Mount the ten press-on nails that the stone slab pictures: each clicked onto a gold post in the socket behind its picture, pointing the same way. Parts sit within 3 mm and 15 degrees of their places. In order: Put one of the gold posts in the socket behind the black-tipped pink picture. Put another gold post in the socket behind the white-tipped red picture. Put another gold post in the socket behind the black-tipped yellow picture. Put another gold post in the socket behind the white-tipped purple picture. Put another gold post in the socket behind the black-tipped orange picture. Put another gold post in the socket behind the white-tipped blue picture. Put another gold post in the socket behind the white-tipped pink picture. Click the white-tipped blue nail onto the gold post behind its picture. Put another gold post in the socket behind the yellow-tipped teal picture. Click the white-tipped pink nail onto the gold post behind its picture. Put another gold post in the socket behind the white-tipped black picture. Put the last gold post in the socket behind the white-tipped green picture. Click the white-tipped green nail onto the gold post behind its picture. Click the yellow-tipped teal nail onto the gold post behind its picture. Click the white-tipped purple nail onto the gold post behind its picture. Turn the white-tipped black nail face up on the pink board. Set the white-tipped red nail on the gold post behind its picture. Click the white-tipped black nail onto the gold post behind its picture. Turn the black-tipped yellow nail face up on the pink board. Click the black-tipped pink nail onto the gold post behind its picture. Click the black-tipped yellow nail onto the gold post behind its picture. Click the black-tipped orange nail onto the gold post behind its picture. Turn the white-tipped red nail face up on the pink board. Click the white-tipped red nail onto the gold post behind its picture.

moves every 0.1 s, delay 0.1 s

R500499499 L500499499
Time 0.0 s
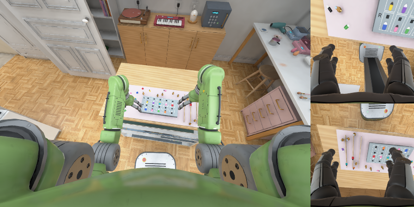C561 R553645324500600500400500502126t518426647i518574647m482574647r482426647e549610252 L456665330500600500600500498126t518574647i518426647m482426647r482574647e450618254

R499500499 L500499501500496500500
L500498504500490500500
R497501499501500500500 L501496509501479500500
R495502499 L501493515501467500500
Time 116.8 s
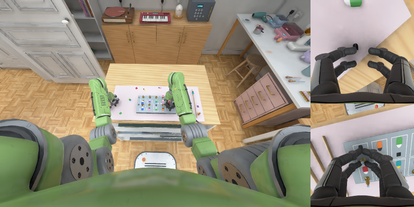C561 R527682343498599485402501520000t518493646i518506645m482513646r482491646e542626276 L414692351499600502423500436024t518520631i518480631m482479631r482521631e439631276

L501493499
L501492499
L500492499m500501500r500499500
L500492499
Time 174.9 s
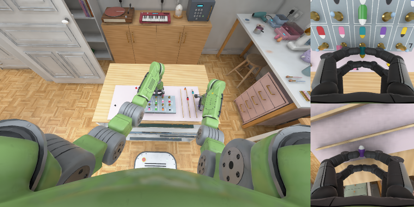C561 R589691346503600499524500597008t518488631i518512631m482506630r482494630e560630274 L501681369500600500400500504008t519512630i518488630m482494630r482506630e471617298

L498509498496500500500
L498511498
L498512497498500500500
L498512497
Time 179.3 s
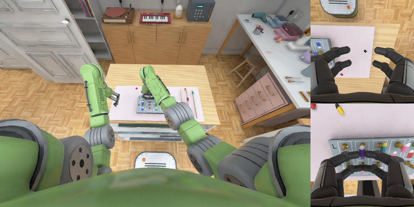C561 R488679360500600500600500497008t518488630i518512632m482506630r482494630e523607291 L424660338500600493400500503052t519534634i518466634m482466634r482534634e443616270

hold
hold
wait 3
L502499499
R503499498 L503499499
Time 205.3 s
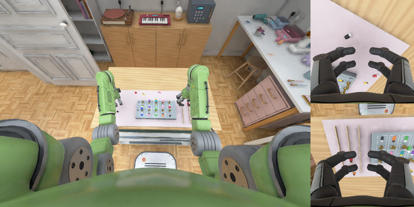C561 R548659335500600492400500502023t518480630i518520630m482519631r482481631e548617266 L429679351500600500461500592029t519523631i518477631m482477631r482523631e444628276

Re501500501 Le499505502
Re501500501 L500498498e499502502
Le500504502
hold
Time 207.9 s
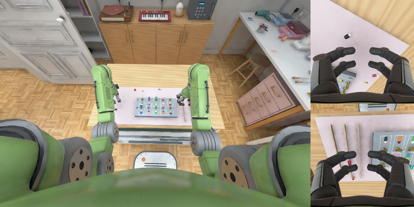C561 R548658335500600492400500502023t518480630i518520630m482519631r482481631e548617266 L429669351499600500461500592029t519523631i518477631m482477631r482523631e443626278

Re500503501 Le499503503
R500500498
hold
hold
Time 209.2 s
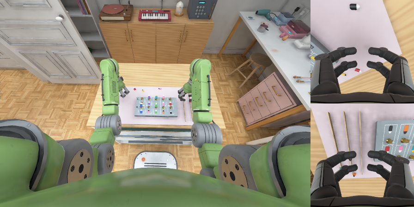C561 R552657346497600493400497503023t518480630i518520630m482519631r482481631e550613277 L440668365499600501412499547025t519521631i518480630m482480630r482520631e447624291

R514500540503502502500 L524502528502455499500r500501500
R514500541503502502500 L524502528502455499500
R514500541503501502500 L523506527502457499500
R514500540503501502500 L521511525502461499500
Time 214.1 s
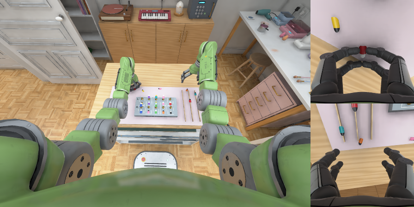C561 R564658383490599501401490507108t519437646i518561647m482562646r482438647e558603306 L455682384499600502415500447012t519515630i518487630m482493631r482507631e452618305

Rm500501500 Lt500494498i500509496m500507496r500493496
Rt500503500i500498500m500498500r500502500
Rt500505501i500494501m500494501r500505501 L500499498
Rt500503500i500498500m500497500r500502500 L500497498
Rt500500501i500499500m500498500r500501500 L500493498
Rt500503501i500494501m500494501r500506501 L500490498
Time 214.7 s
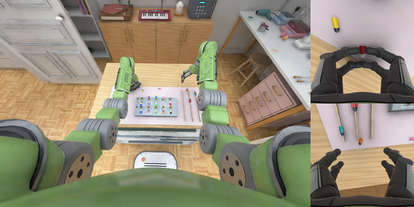C561 R564658383490599501401490507102t519441647i518559647m482559647r482441647e558603306 L455682384499600502415500447011t519514631i518487631m482494629r482506629e452618304

Rt499500500i500499500m500499500r500501500 L500491498t499493496i500509495
Rt500501500i500498500m500497500r500502500
Rt500504500i500493500m500492500r500506500
Rt500501500i500499500m500499500r500500499
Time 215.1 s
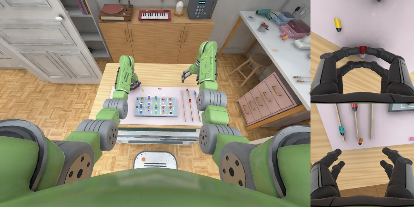C561 R564658383490599501401490507099t518442647i518557647m482555647r482443647e558603306 L455679383499600502415500447011t518514631i518487631m482494629r482506629e452618304

Ri500502500m500503500 L500497499
Ri500504499 L506488496500501500500
L515476493500504500500
L532467487500508501500
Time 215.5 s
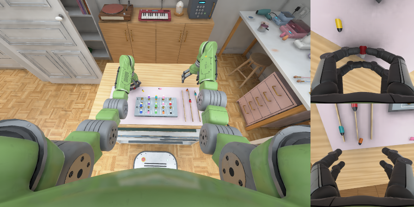C561 R564658383490599501401490507098t518443647i518556647m482556647r482444647e558603306 L456678383499600502415500447011t518514631i518487631m482494629r482506629e453618304

L548466481499512501500
L560478476499515500500
L565491475499516500500
L567499474498517500500
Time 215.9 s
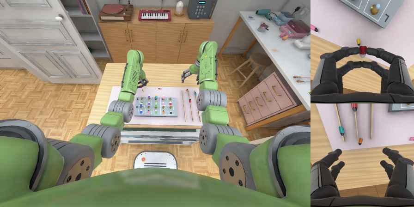C561 R564658383490600501401490507098t518443647i518557646m482557647r482443646e558603306 L473666377498600503408500461011t518514631i518487631m482494629r482506629e460619300

L566499474498517499500
L565500474499517499500
L565500474499517499500
L563499475499517499500
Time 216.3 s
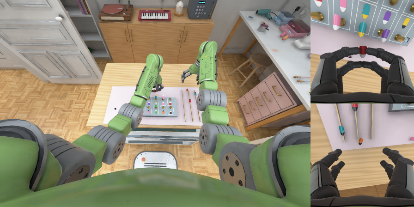C561 R564658383490599501401490507098t518443647i518557646m482557647r482443646e558603306 L504666365499600501401499487011t518514631i518487631m482494629r482506629e475619295

L558499477499515499500
L543499483500511499500i499509496
L527501488500507499500
L512500494
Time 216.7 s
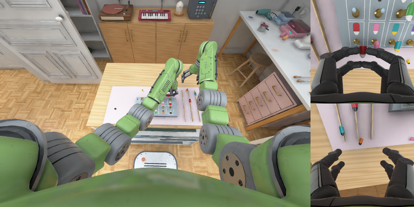C561 R563658383490599501401490507098t518443647i518557646m482557647r482443646e558603306 L524666358499600500400499505011t518514631i518487631m482494629r482506629e482617294

L502499498500501499500i499509495
Lt501494496i499510495
Li498510495
Li498510495
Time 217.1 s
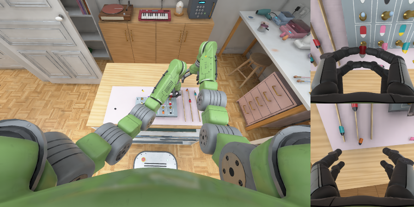C561 R563658383490599501401490507098t518443647i518557646m482557647r482443646e558603306 L527666357500600500400500508011t518514631i518487631m482494629r482506629e484616293

Li498510495
Li498510495
Li498510494
Li498510494
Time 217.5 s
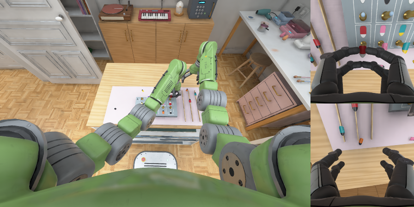C561 R563658383490599501401490507098t518443647i518557646m482557647r482443646e558603306 L527666357500600500400500508011t519514631i518487632m482494629r482506629e484616293

Li498510494
Li498510494
Li498510494
Li498510494
L499499498i498510494
Li498510495
Li498510495
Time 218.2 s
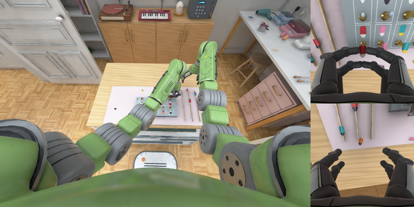C561 R563658383490599501401490507098t518443647i518557646m482557647r482443646e558603306 L527666356500600500400500507011t519514631i518487631m482494629r482506629e484616293

Li498510494
Li498510494
L498500499i498510494
L497502499i498510494
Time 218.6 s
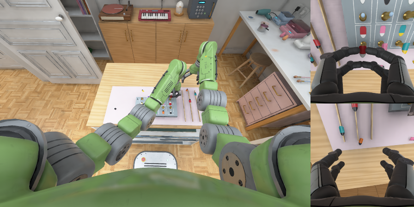C561 R563658383490599501401490507098t518443647i518557646m482557647r482443646e558603306 L527666357500600500400500508011t519514631i518487631m482494629r482506629e484616293

L497504499i498510494
L498505499i498510494
L499506499i498510495
L499508499i498510495
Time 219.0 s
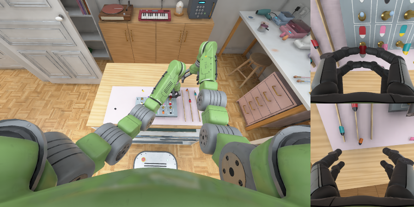C561 R563658383490599501401490507098t518443647i518557646m482557647r482443646e558603306 L527668357500600500400500507011t519514631i518487631m482494629r482506629e483617293

L499508499t500495497i498508496
Lt500496499i498505499m500503499r500497499
Li498505499
Li498505499
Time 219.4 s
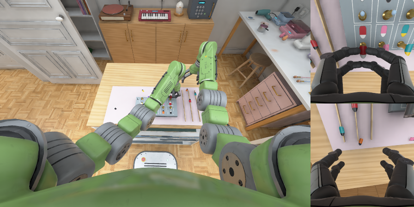C561 R564658383490599501401490507098t518443647i518557646m482557647r482443646e558603307 L527669357500600500400500507010t519514630i518488629m482494630r482506630e484617294

Li498505499
L498507498498500501500i498505499r500496498
L498509498494500501500i498505499
L498512498492500501500i498505499
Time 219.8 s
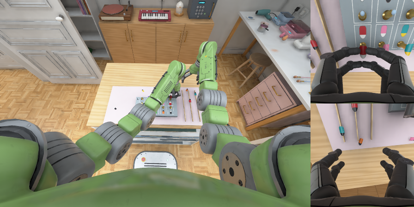C561 R564658383490599501401490507098t518443647i518557646m482557647r482443646e558603307 L527669357500600497400500507010t519514630i518488629m482494630r482506630e484615296

L498514499494500500500i498505499
L498514498496500500500
hold
hold
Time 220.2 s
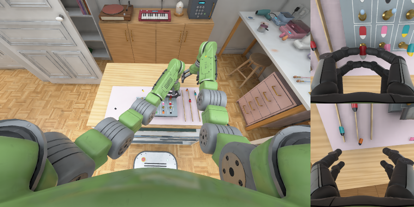C561 R564658383490599501401490507098t518443647i518557646m482557647r482443646e558603307 L527671358500600491400501507011t519514629i518487628m482494630r482506630e485612299

hold
L498510495496501501500
L498512495491501501500
L498513496488500502500
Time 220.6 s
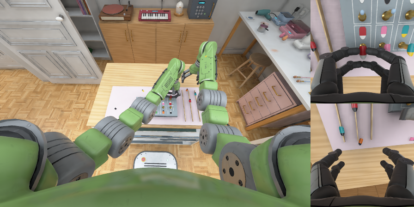C561 R564658384490599501401490507098t518443647i518557646m482557647r482443646e558603307 L527671358499599485400501508011t519515629i518487628m482494630r482506630e486609302

L498513495489500502500
L497513495493500501500
hold
L497512495
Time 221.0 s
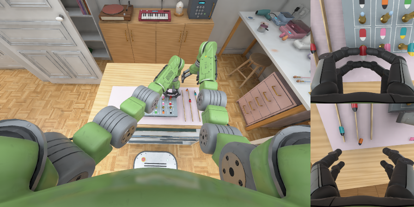C561 R564658384490599501401490507098t518443647i518557646m482557647r482443646e558603307 L527672358498597475400500508012t519515629i518487628m482494630r482506630e488600308

hold
hold
hold
L497512494504500500500
L497512493509500500500
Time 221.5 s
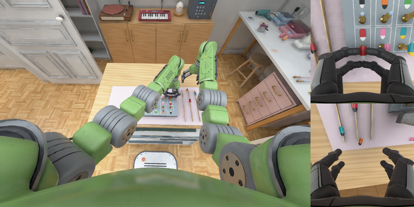C561 R564658384490599501401490507098t518443647i518557646m482557647r482443646e558603307 L527672358499597475400500508012t519515629i518487628m482494630r482506630e488600308

L497513493509500500500
L497514493505500500500
hold
L497514496501500501500
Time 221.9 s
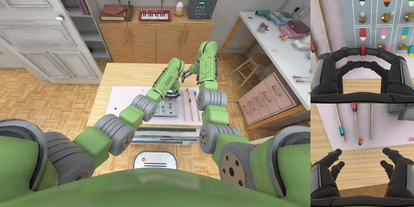C561 R564658384490599501401490507098t518443647i518557646m482557647r482443646e558603308 L527672357500599486400501507012t519515628i518487627m482494630r482506630e486610302

hold
hold
L497516496495501501500
L498517497490501502500
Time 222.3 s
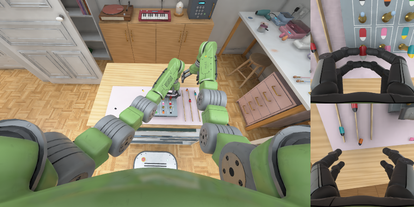C561 R564658384490599501401490507098t518443647i518557646m482557647r482443646e558603308 L527672357500599486400501507012t519515628i518487627m482494630r482506630e486609303

L498518498488500502500
L497517496490500501500e510451525
L496516493494500501500e506465515
Le502487505
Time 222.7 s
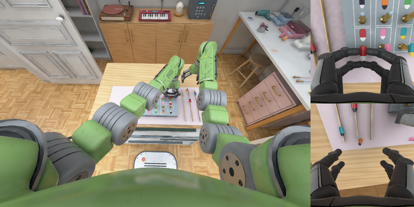C561 R564659384490600501401490507098t518443647i518557646m482557647r482443646e558603308 L527673358498596472400501508012t519515628i518487626m482494630r482506630e491590313

hold
L497515493500500500500
hold
hold
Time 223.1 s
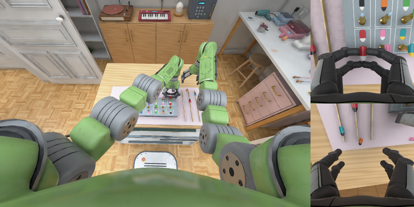C561 R564659384490599501401490507098t518443647i518557646m482557647r482443646e558603307 L527673357498596471400501508012t519515627i518487626m482494630r482506630e491589313

hold
hold
L497515497504500501500e493540483
L497513495508500500500e487564471
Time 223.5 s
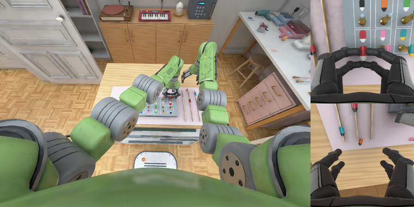C561 R564659384490599501401490507098t518443647i518557646m482557647r482443646e558603307 L527673357498596471400501507012t519515628i518487626m482494630r482506630e490593311

L496513492511500500500
L497512493513500499500
L497510494515500500500
L497510495511500500500
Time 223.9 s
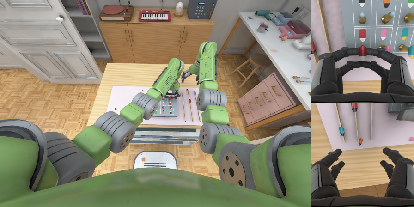C561 R564659384490599501401490507098t518443647i518557646m482557647r482443646e558603308 L527673357500599487400501507011t519514627i518487627m482494630r482506630e485613299

L497511495
hold
hold
hold
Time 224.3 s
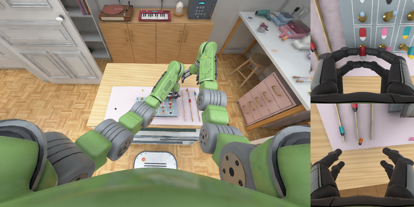C561 R564659384490599501401490507098t518443647i518557646m482557647r482443646e558603307 L527672357500600493400501507011t519514628i518487627m482494630r482506630e484615297

L497513496495501501500
L498513497490501502500
L498514498487500502500
L497514498487500502500
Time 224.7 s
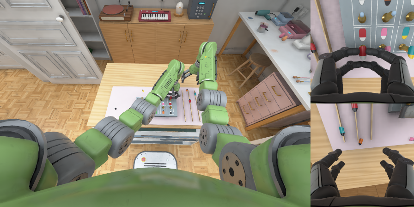C561 R564659384490599501401490507098t518443647i518557646m482557647r482443646e558603307 L527673357499599487400501508011t519514628i518487627m482494630r482506630e486611301

L497514498489500501500
L497513496492500501500e509455523
L497511494495500500500e506469513
L499501497t500497499i500507497m500505497r500495497
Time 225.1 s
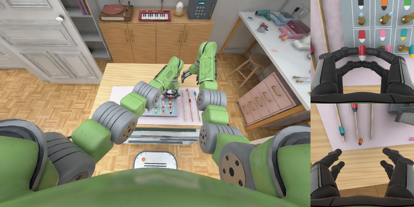C561 R563659383490599501401490507098t518443647i518557646m482557647r482443646e558603306 L526676355497595470400499508007t519512629i518488630m482494630r482506630e490591311

Lt499496498i500508497m500506497r500494497
Lt499495498i500507497m500507496r500493496
Li500508497m500508496r500492496
Lt500494497i500508496m500509495r500491495
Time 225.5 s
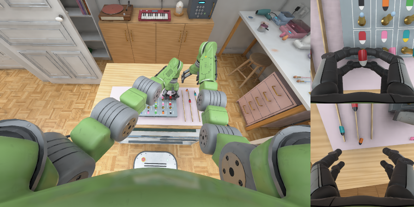C561 R563659383490599501401490507098t518443647i518557646m482557647r482443646e558603306 L526676355498595469400500508004t518511629i518491629m482494630r482506630e490591311

Li500509496m500510495r500490495
Lt500494497i500509495m500511494r500489494
L498494501t500494496i500510495m500512493r500488493e498504498
L498485502t500493496m500513492r500487492e496512496
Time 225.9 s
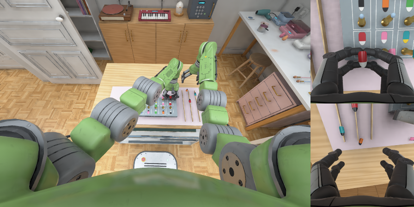C561 R563659383490599501401490507098t518443647i518557646m482557647r482443646e558603306 L526677355498595469400500508000t518509629i518493629m482494630r482506630e490592311

L498481502m500512493r500488493e496512496
L498482502t500495497i500507496m500512494r500488494e497507498
L496488501t500497499e498502500
L495494498m500511494r500489494e498502500
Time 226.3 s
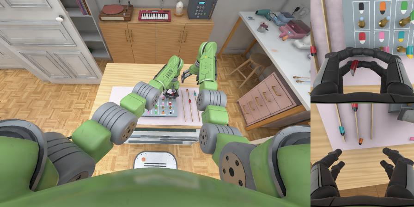C561 R563659383490599501401490507098t518443647i518557646m482557647r482443646e558603306 L527672356498595470400501508000t518506628i518496628m482494630r482506630e488597309

L495496498i500504497m500510494r500490494
L496497497t500498499i500504498m500509495r500491495
L497496497m500510495r500490495
Lt500497498i500506497m500510494r500490494
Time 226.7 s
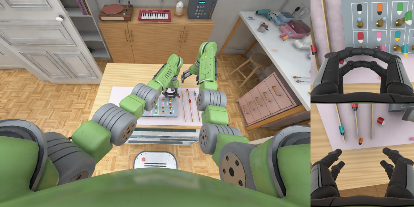C561 R563659383490599501401490507098t518443647i518557646m482557647r482443646e558603306 L525670356498595469400500508000t518507629i518495629m482494631r482506631e487599308

hold
L498499498
hold
Lt500498499i500504498m500508495r500492495
Lt500504500i500496500m500499497r500501497
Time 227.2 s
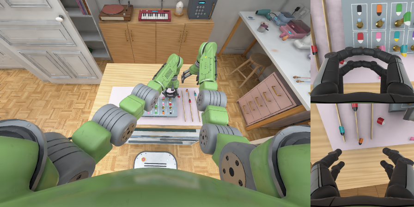C561 R563659383490599501401490507098t518443647i518557646m482557647r482443646e558603306 L525670355498595469400500508000t518507629i518495629m482494631r482506631e487599308

Lt500511502i500487501m500489499r500511499
Lt500512503i500485502m500485500r500515500
Lt500509501
Li500494501m500493501r500507501
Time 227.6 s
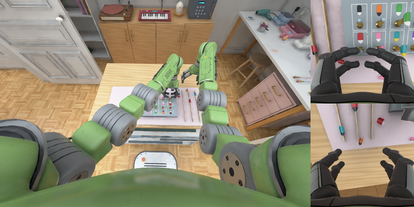C561 R563659383490599501401490507098t518443647i518557646m482557647r482443646e558603306 L525670355498595469400500508018t518518631i518484630m482484630r482516630e487599308

hold
hold
L498495498t500499500m500501500r500499500
L499489498
L498484498
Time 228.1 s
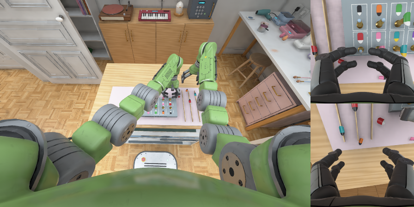C561 R563659383490599501401490507098t518443647i518557646m482557647r482443646e558603306 L525669355498595469400500508024t518520631i518480631m482480631r482520631e487599308

L498483497
L498483497
L499483498
L499486498
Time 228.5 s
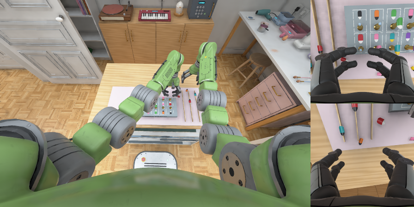C561 R563659383490599501401490507098t518443647i518557646m482557647r482443646e558603306 L525663355498595470400501508023t518519631i518480631m482481631r482519631e487599307

L498492498
hold
hold
hold
